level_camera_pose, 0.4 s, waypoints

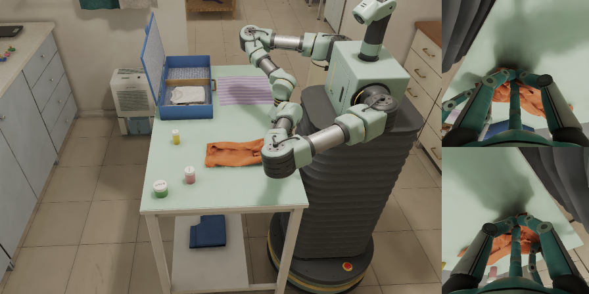R 230 968 1163, -6 99 -16, 31 -13 -94, 4, tips 0 -5 148, 9 7 148, -11 8 148. L 219 969 1050, -7 99 15, -23 13 -96, 2, tips 0 8 147, 5 -3 147, -10 -7 148. Base. Camera 1855, 0 66 75, 100 1 0
R557742541494599484531487406004t500500500i500500500m500500500 L555742512493599515477513404002t500500500i500500500m500500500 B500500500

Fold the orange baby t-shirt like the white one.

R557741541494599484531487406000t500512494i487492492m513491493 L554741512493599515477513404000t500490495i489507492m513509492
